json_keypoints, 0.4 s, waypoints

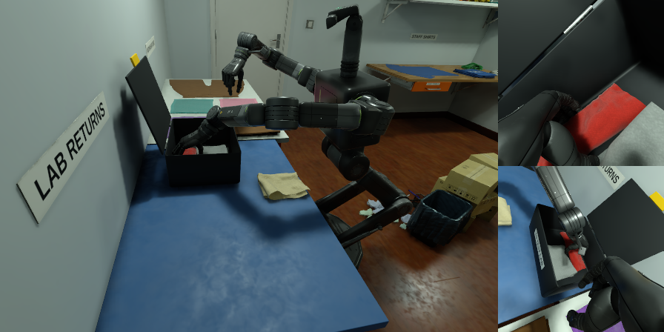R 459 -212 242, 0 0 -100, 71 70 0, 24, tips 15 20 124, 15 74 126, 7 43 74, -10 40 66, -22 39 60. L 669 -4 23, 9 2 -100, -100 3 -8, 70, tips 15 -4 125, 21 -89 126, 4 -89 125, -13 -90 122, -27 -92 108. Base. Camera 621 927 577, -18 -83 -53, -98 18 5
{"right": {"points": [458.1, -212.4, 362.0, 443.0, -227.6, 241.9, 474.0, -196.7, 242.1], "thumb": [14.7, 19.8, 124.2], "index": [15.2, 73.9, 125.6], "middle": [6.6, 43.2, 74.2], "ring": [-9.8, 39.8, 66.1], "little": [-21.6, 39.1, 60.0]}, "left": {"points": [658.3, -6.3, 142.6, 623.5, -2.9, 19.2, 713.5, -5.8, 26.9], "thumb": [15.1, -4.0, 124.5], "index": [21.3, -89.4, 125.5], "middle": [4.1, -89.4, 125.2], "ring": [-13.0, -89.8, 121.6], "little": [-27.3, -91.8, 108.3]}, "base": [0.0, 0.0, 0.000]}

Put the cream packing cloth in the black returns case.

{"right": {"points": [457.9, -212.2, 362.1, 442.9, -227.5, 242.0, 473.9, -196.6, 242.2], "thumb": [14.8, 19.6, 124.2], "index": [15.2, 73.4, 125.6], "middle": [6.5, 43.1, 74.3], "ring": [-9.9, 39.8, 65.5], "little": [-21.3, 38.8, 59.3]}, "left": {"points": [655.3, -6.2, 173.5, 617.8, -3.0, 50.3, 711.3, -6.0, 57.5], "thumb": [15.1, -1.5, 124.6], "index": [21.4, -92.0, 125.5], "middle": [4.0, -92.1, 125.1], "ring": [-13.0, -92.0, 121.6], "little": [-27.4, -93.2, 108.1]}, "base": [-0.1, 0.1, 0.000]}
